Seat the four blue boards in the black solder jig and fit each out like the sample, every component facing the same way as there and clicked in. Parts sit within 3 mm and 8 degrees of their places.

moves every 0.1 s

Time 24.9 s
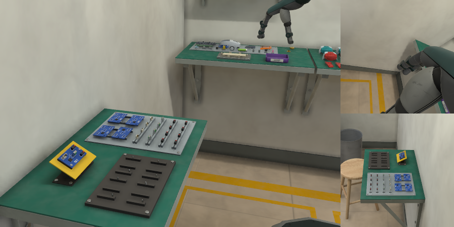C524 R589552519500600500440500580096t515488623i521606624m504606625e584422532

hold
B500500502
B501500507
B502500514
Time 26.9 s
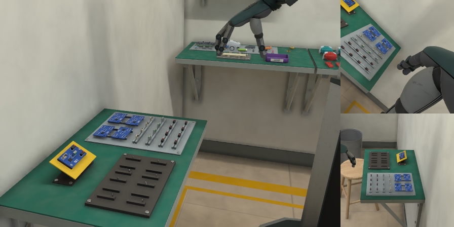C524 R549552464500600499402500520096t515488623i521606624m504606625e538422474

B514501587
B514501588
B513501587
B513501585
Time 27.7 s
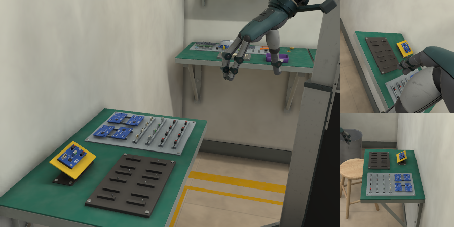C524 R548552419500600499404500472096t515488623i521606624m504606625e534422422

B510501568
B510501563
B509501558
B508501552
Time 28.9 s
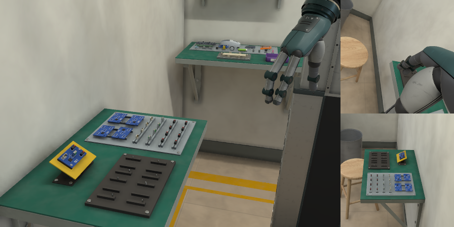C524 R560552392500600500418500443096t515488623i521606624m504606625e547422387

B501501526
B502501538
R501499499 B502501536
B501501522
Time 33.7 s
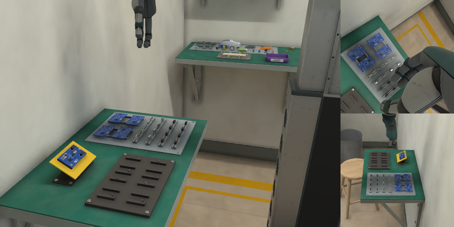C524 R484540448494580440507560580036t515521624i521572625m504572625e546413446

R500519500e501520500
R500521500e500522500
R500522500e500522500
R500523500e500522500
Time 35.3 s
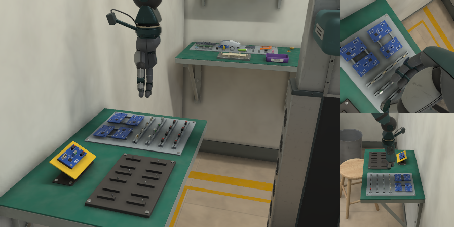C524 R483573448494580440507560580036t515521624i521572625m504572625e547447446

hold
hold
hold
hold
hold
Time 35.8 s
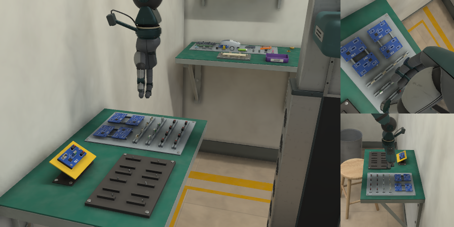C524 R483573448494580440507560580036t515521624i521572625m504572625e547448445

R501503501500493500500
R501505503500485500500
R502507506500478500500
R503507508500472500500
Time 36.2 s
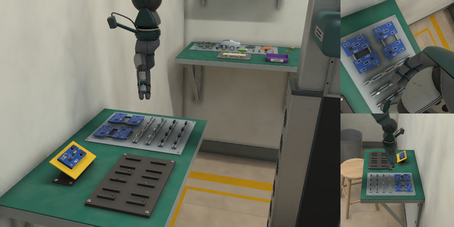C524 R484574449506580440492560579036t515521624i521572625m504572625e546450447

R503508509500469500500
R503509510500469500500
R504509511500469500500
R504509512500469500500
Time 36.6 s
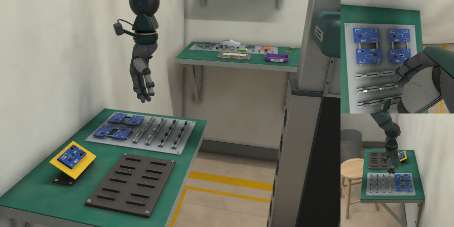C524 R487578454532580449458560568036t515521624i521572625m504572625e544454449

R504509513500469500500
R504509513500469500500
R505510514500469500500
R504509515500470500500
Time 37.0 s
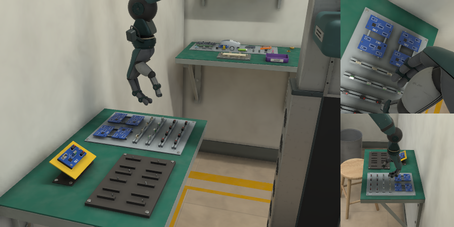C524 R489582460551580468433560543036t515521624i521572625m504572625e542458452

R504508513500475500500
R502505510500481501500
R502503505500489500500
R501501502500496500500
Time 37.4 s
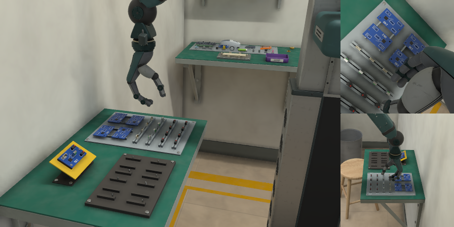C524 R491584465558580483423560522036t515521624i521572625m504572625e541460454

hold
hold
R497507503502500506500
R494514506504500513500
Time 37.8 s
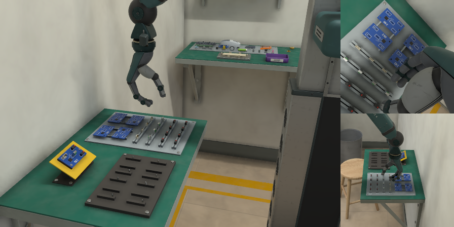C524 R490585466556582484421558522036t515521624i521572625m504572625e542460454

R491517509506500520500
R490515510508500525500
R491510511509500527500
R494504510509500527500
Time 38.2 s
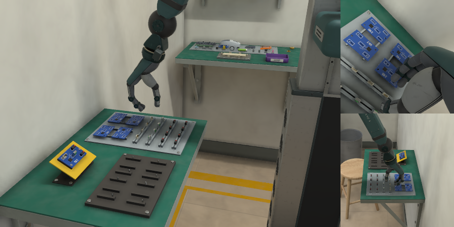C524 R485592470526596494407527527036t515521624i521572625m504572625e543458456

R496499508508500523500
R499496506506500517500
R500497504503500510500
hold
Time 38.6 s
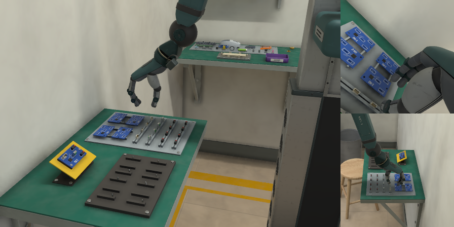C524 R483591473502600502404502528036t515521624i521572625m504572625e544457457

hold
R500500500500500500500
R498502500
R487513499
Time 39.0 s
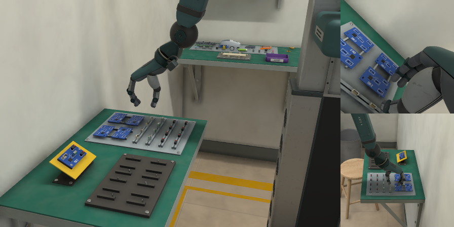C524 R482592473500600503404500528036t515521624i521572625m504572625e544458457

R476524498499499500500
R480524498
R492517499
R500510499
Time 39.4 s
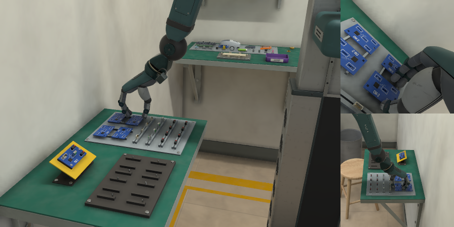C524 R476600473501600502404500527036t515521624i521572625m504572625e539467457

R501506499
hold
R500501500
hold
Rm500502501
Rt500505500i500496500m500497501
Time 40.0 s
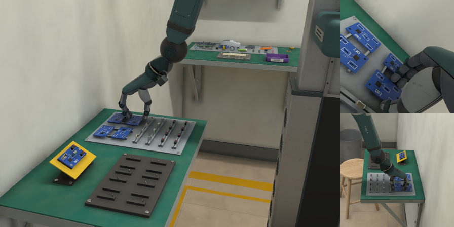C524 R476602473500600502404500527036t515521624i521572625m504571625e538468457

hold
Rt500505500m500496500
Rt500504500i500496500m500495500
Rt500504500m500495500
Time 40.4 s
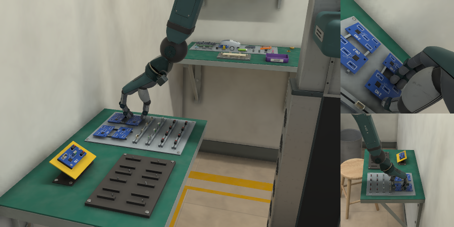C524 R476601473500600502404499527026t515526624i521567625m504567625e538468457

Rt500505500i500496500
Rt500502500i500496500m500495500
Rt500499500i500496500m500495500
Ri500496500m500500499
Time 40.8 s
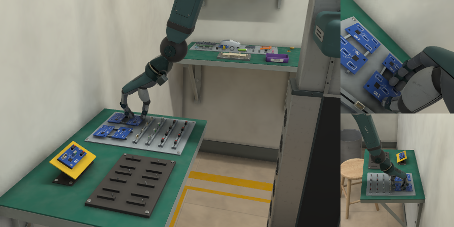C524 R476601473500600502404499527023t515526625i521562625m504564626e538468457

Ri500496500
Ri500496500m500501500
Ri500495500
Rt501504499i500499499
Rt501509498i500497498m500499499
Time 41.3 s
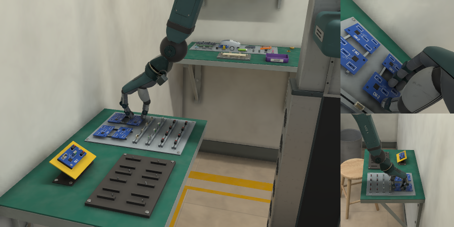C524 R476601473500600502404499527023t515525625i521560626m504565625e539468457

Rt501510498i500496498
hold
hold
R500500500
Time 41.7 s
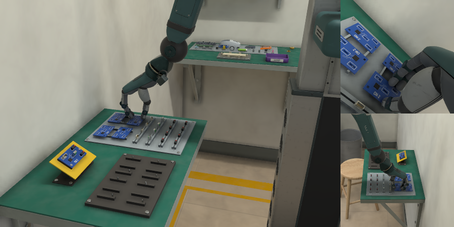C524 R476601473500600502404500527022t514526625i521562625m504565625e539468457

R500497500
R500495500
R500492500
R500486500
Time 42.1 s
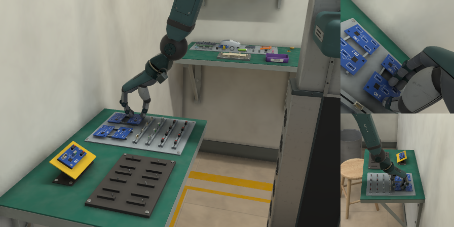C524 R476600473500600502404500527022t514527624i522562625m504566625e539466457

R501481498
R507484491499500500500
R515492482498501500500
R523496472497501501500
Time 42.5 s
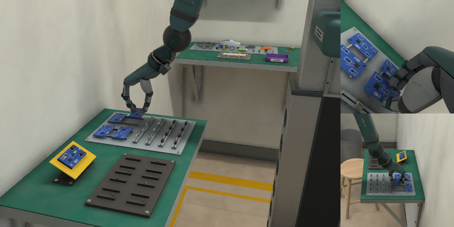C524 R478594470500600501404500527022t514527624i522562625m504566625e541460454

R527495466496500501500
R525496469496500501500
R519497476
R510499486
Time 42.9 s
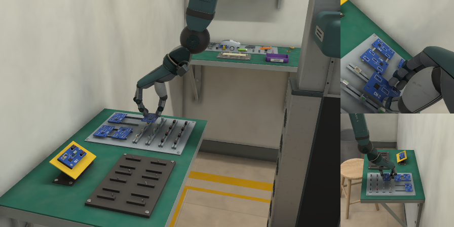C524 R489592457498600496404499528022t514527624i522562625m504566625e543455449

hold
R500500498500500499500
hold
R500500500500500500500
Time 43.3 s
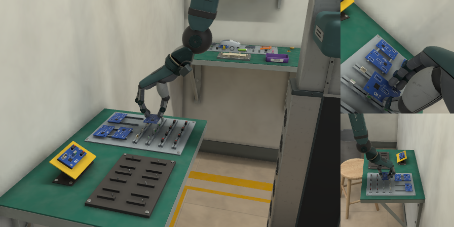C524 R490592455499600495404500527022t514527624i522562625m504566625e543455448

R500500500
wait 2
B507500500
B518500500
B531500499
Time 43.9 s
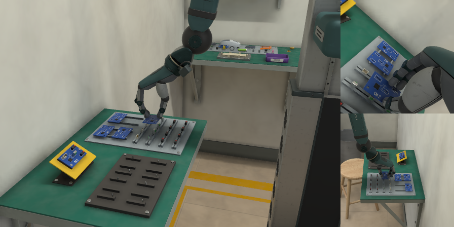C524 R489592453498600495404500527022t514527624i522562625m504566625e542455445

B542500499
B552500499
B560500499
B565500499
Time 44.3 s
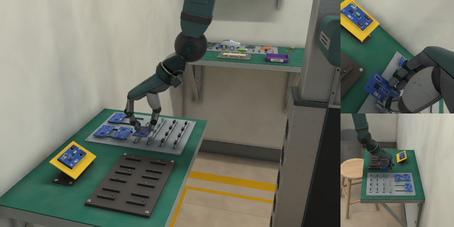C524 R484592433499600495404500528022t514527624i522562625m504566625e537455426

B567500499
B565500499
B561500499
B555500499
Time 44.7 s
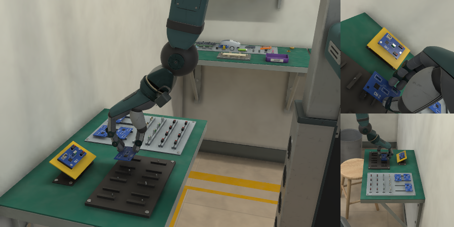C524 R476592406499600495404500528022t514527624i522562625m504566625e530455400

B547500499
B536500500
B524500500
hold
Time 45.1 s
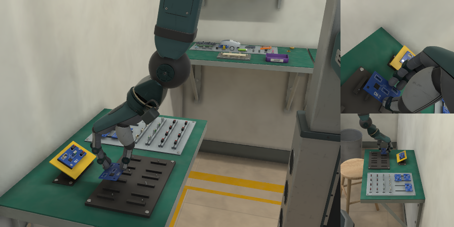C524 R472592391499600495404500528022t514527624i522562625m504566625e525455384

hold
hold
hold
hold
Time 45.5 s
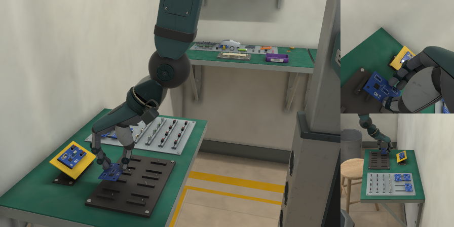C524 R472592391499600495404500528022t514527624i522562625m504566625e525455384

hold
hold
R499508500499502502500
R498515499498504503500
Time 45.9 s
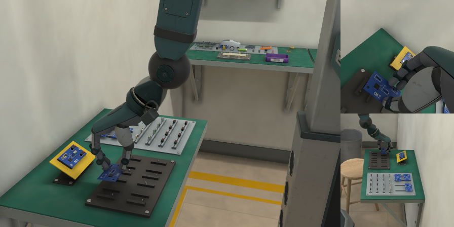C524 R472593391497600494404499529022t514527624i522562625m504566625e525456384

R499516499498503502500
R499511500
R500505500
hold
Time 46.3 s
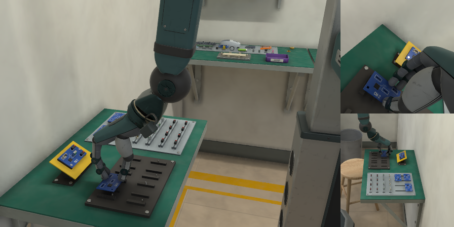C524 R471598391496600493405498531022t514527624i522562625m504566625e522461385

hold
R500501500
R500503500
R500504500
R500505500
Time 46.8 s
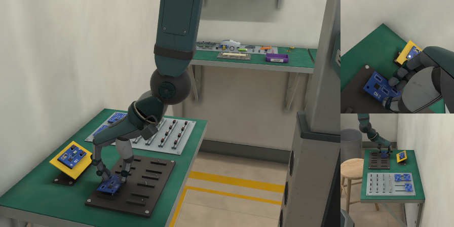C524 R471599391496600493405498531022t514527624i522562625m504566625e522461385

R500506500
R500506500
hold
hold
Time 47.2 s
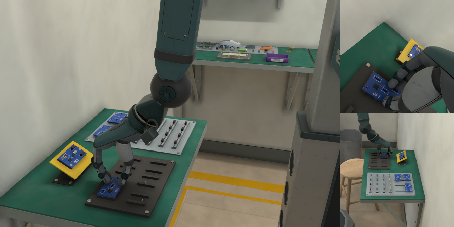C524 R471600391495600493405498531019t514528624i521557624m504565624e521463385

hold
hold
Rt501504499i500504501m500501501
Rt501498500i500510501m500505501
Rt501494500i500514501m500507501
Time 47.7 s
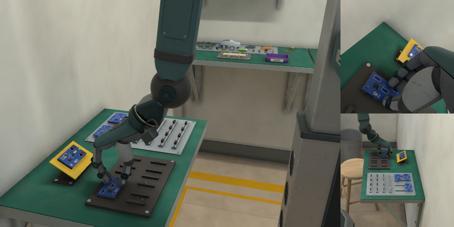C524 R471600391496600493405498531022t515527624i521563625m504565624e521463385

Rt501493500i500511501m500508501
Rt500493500m500509502
Rt500494500m500504501
Rt500494501i500501500m500500501
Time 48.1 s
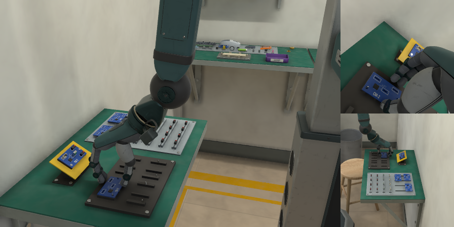C524 R471601391496600493405498531036t515522624i521571626m504574625e521463385

Rm500499500
R500495500t500500501
R500489500t500502500
R500480500t500503500
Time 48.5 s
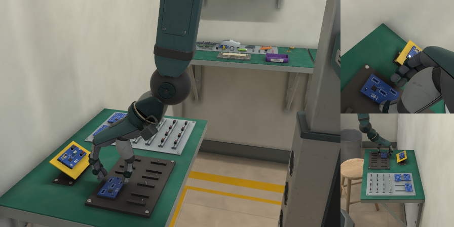C524 R471598391496600493405498531038t515520625i521572626m504573625e522461385

R500475501
R495478506501500500500
R488485511502499499500
R481488518503499498500
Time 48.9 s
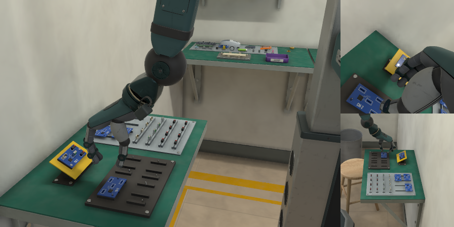C524 R468590394496600495405498530036t515521625i521572626m504573625e526455385

R477487522503499498500
R474484524503498498500
R475484524504498498500
R479487521503498499500
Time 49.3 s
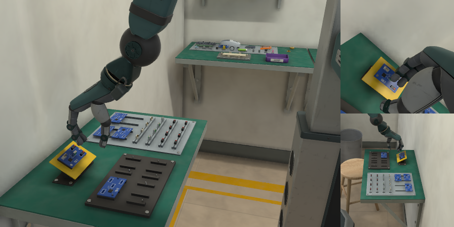C524 R458584404500600499404500528036t515521625i521572626m504573625e527454388

R485490516502499499500
R492495509
R497498504
hold
hold
